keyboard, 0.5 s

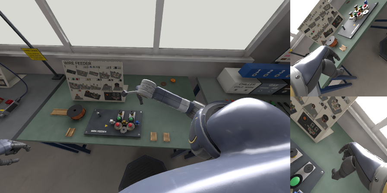R -33 514 390, -1 100 0, -21 0 98, 42, tips 16 8 119, 15 87 123, 6 44 74, -10 40 66, -21 39 60. L -554 503 64, 1 100 1, -43 2 -90, 17, tips 15 -24 125, 16 -69 126, 7 -43 74, -10 -41 66, -22 -39 59. Base. Head -26 52. Camera 634, 0 78 62, 100 0 0

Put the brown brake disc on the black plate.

R> d71 f8 w89 e15 x11 thumb 0 5 -4 index 0 -3 0 middle 0 -1 -1 ring -1 0 0 little 0 1 0 L> x1
